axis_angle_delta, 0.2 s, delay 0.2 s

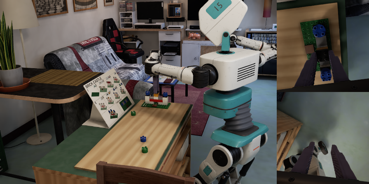R 280 -370 194, 0 0 -100, -63 -78 0, 44. L 565 76 116, 0 0 -100, 52 -86 0, 31. Base. Camera -897 1406 803, 74 -59 -33, -64 -77 -4

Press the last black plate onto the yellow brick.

right position: 0.0 0.0 0.0
left position: 0.0 0.0 -0.9; gripper: 0.0
base: 0.0 0.0 0.0
